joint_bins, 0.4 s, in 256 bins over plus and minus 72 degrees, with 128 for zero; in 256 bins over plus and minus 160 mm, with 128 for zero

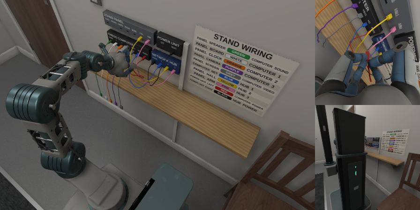R joints -2 68 -1 115 18 18 84, 325 -483 1005, 0 -76 -65, -96 -18 20, 9, tips 0 -13 157, 21 0 125, 0 14 160, -15 0 160. Torso joints 483. Base. Camera -220 66 1693, 35 -50 -80, -82 -58 0

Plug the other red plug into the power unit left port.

142 133 131 117 112 130 189 0 128 128 128 128 128 128 128 128 128 128 128 128 128 128 128 128
